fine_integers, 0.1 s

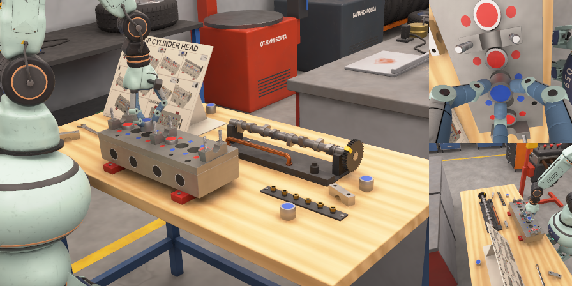R 241 -91 144, 1 0 -100, -76 64 -1, 28, tips 0 -22 145, 19 12 146, -18 10 146. Base. Camera -647 -1248 655, 65 66 -38, 69 -72 -6
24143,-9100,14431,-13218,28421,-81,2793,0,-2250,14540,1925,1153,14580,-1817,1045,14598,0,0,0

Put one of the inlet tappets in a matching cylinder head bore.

24099,-8972,13211,-13223,28428,-71,1347,0,177,13186,-1055,-591,12487,1277,-772,12403,5,0,0
